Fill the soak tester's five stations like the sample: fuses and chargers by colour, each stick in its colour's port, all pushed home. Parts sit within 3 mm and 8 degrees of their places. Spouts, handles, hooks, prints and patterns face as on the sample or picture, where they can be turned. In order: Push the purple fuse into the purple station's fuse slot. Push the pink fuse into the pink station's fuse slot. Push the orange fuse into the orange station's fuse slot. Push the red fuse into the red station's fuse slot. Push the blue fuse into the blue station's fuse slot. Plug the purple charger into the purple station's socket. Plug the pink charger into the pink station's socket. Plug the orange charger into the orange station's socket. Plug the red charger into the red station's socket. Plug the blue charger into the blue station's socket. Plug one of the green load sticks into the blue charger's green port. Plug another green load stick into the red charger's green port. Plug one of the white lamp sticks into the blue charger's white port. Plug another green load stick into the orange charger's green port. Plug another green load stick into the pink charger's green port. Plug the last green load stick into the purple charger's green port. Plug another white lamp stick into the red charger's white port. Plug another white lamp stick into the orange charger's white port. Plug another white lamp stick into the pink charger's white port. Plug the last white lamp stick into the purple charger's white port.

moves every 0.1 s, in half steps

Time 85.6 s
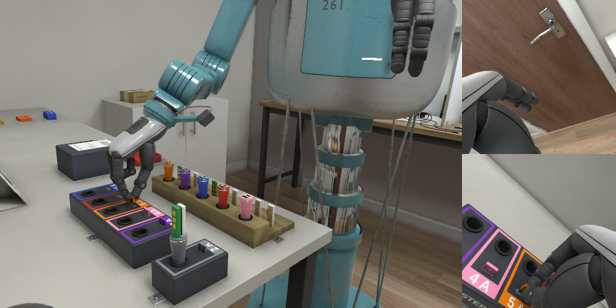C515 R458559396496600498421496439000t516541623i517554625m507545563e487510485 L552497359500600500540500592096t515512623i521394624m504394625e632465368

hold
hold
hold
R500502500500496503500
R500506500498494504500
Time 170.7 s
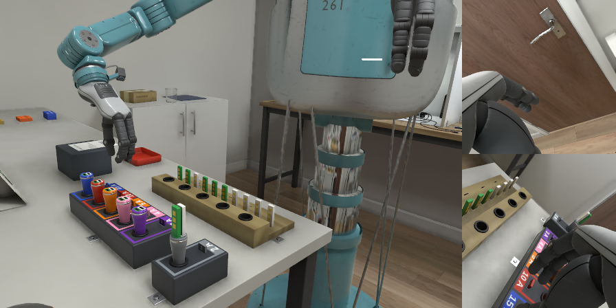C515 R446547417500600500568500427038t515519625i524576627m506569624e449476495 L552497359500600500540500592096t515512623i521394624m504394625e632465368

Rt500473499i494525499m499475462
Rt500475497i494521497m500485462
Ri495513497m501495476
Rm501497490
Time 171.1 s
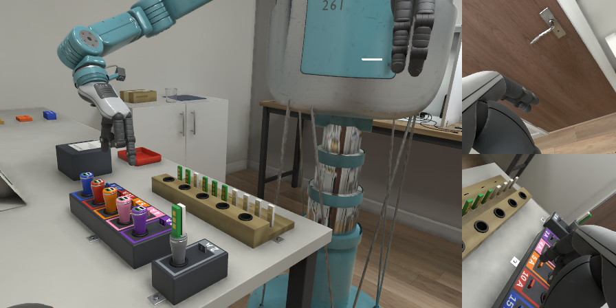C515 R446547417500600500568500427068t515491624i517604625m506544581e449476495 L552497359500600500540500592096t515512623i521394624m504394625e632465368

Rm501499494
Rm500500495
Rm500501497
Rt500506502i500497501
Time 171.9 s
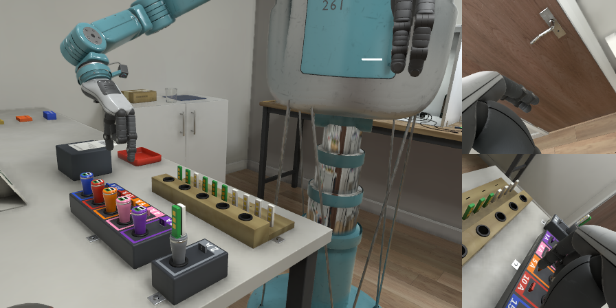C515 R447545419500600500568500427048t515504624i515591626m506544574e449474498 L552497359500600500540500592096t515512623i521394624m504394625e632465368

R517494517t500512500i500494499
R520496518t500512500i500490500
R521498519t500511500i500490500
R521498519t500509500i500489500
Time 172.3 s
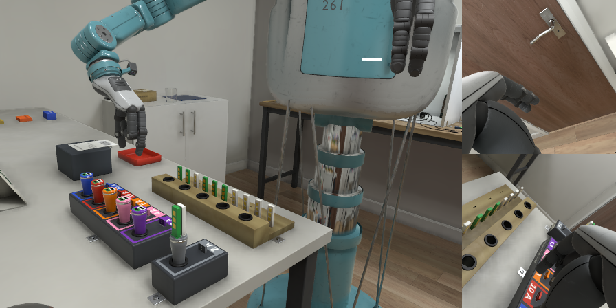C515 R451544422500600500568500427030t515517625i515581626m506544574e448470502 L552497359500600500540500592096t515512623i521394624m504394625e632465367

R520500520t500508500i500488500
R519500519t500508500i500487500
R521500519t500501500i500495500
R521500519t501511497i502487497m500500498
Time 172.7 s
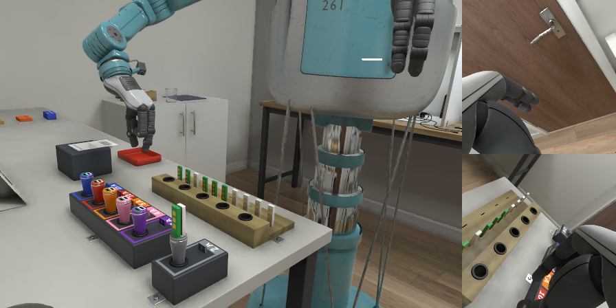C515 R456544426500600500568500427015t515526625i515568626m506544574e448467506 L552497359500600500540500592096t515512623i521394624m504394625e632465367

R521502519t500503500i500495500m500499500
R521502519t500503500m500500501
R521504519t500498500i500501500m500500501
R519504519t501512497i502487496m500500498
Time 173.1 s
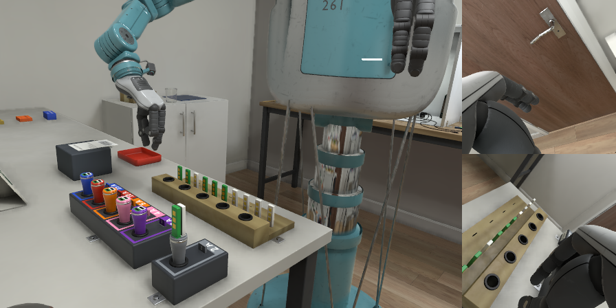C515 R460544430500600500568500427008t515530624i516563626m506543574e447463509 L552497359500600500540500592096t515512623i521394624m504394625e632465367

R519504519t500501501i499500500m500500499
R520504518i499503501m500500501
R520506520m500500501
R520508520t500498500
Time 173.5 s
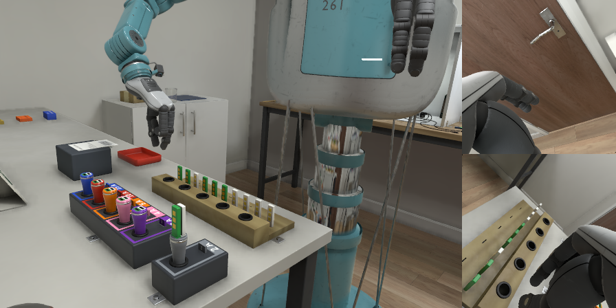C515 R464545435500600500568500427006t515531625i515562625m506543574e447460511 L552497359500600500540500592096t515512623i521394624m504394625e632465368

R520508518
R519510516
R517512517
R517514517
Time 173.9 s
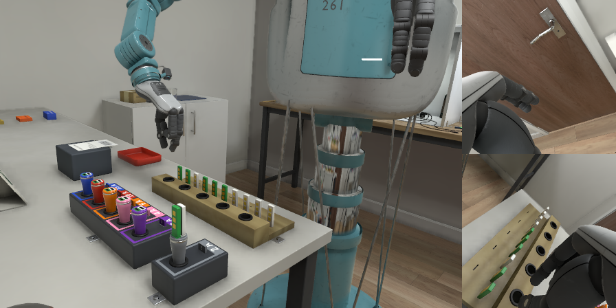C515 R468547438500600500568500427007t515531624i515562625m506543574e447458512 L552497359500600500540500592096t515512623i521394624m504394625e632465368

R516516515
R516518515
R514520512
R513522511
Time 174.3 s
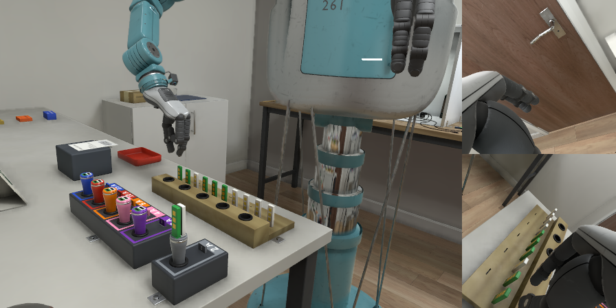C515 R471551441500600500568500427007t515531624i515562625m506543574e447459513 L552497359500600500540500592096t515512623i521394624m504394625e632465368

R509524509
R507526507
R504528505
R501528502
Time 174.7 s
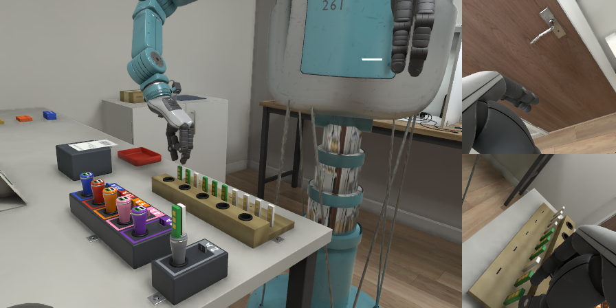C515 R473556443500600500568500427007t515531624i515562625m506543574e449463513 L552497359500600500540500592096t515512623i521394624m504394625e632465368

R500526500
R500522500
R500514500
hold
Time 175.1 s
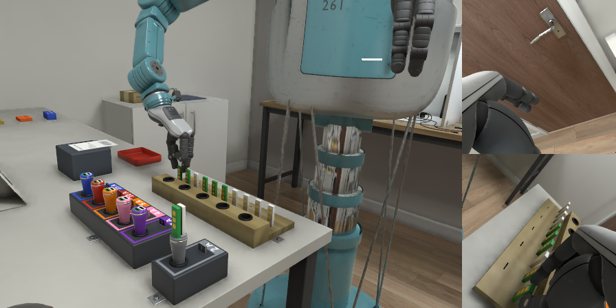C515 R473561443500600500568500427007t515531624i515562625m506543574e450467513 L552497359500600500540500592096t515512623i521394624m504394625e632465368

hold
hold
Rt500505500i500496500
hold
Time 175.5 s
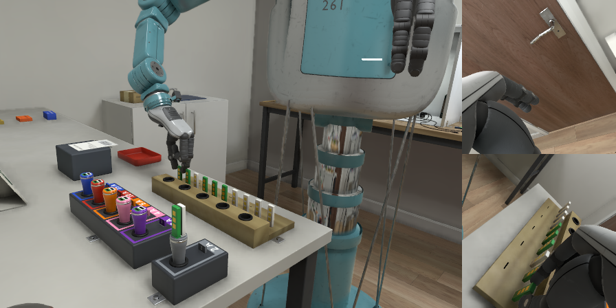C515 R473561443500600500568500427006t515532624i515561625m506543574e450468513 L552497359500600500540500592096t515512623i521394624m504394625e632465368

Rt500505500i501495500
Rt500501500i500499500
Rt500504499i501495499m500500499
Rt500508497i501491497m500500497
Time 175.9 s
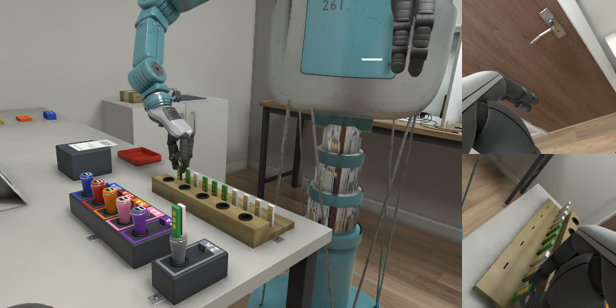C515 R473561443500600500568500427001t515535625i516559626m506543574e450467513 L552497359500600500540500592096t515512623i521394624m504394625e632465368

Rt501512496i502488496
Rt501511496i502489496m500500497
R500496500t501512496i502488496m500500497
R500482500m500500497
